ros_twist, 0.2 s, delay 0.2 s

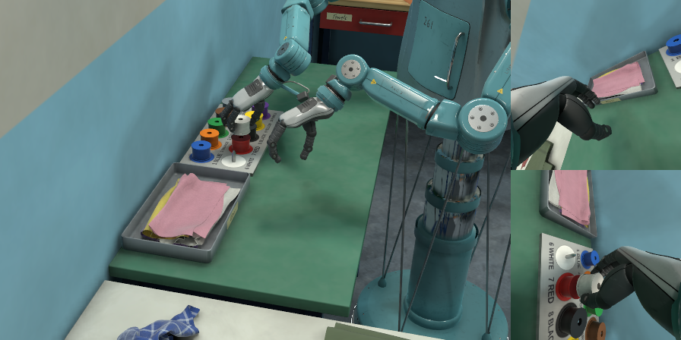R 552 -185 85, 3 -41 -91, 100 8 0, 41, tips 15 17 124, 21 73 125, 4 74 125. L 554 109 148, 13 0 -99, -99 5 -13, 50, tips 15 -15 124, 21 -79 125, 4 -79 125. Base. Camera 1188 1389 917, -34 -80 -49, -92 38 2

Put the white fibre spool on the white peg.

right_twist: {linear: {x: 0.056, y: 0.071, z: -0.020}, angular: {x: 0.00, y: 0.00, z: 0.00}}
right_gripper: {position: 0.027}
right_thumb: {thumb_x: 0.000, thumb_y: 0.000, thumb_z: 0.000}
right_index: {index_x: 0.000, index_y: 0.000, index_z: 0.000}
right_middle: {middle_x: 0.000, middle_y: 0.000, middle_z: 0.000}
left_twist: {linear: {x: 0.000, y: 0.000, z: 0.000}, angular: {x: 0.00, y: 0.00, z: 0.00}}
left_gripper: {position: 0.050}
left_thumb: {thumb_x: 0.000, thumb_y: 0.000, thumb_z: 0.000}
left_index: {index_x: 0.000, index_y: 0.000, index_z: 0.000}
left_middle: {middle_x: 0.000, middle_y: 0.000, middle_z: 0.000}
cmd_vel: {linear: {x: 0.000, y: 0.000}, angular: {z: 0.00}}
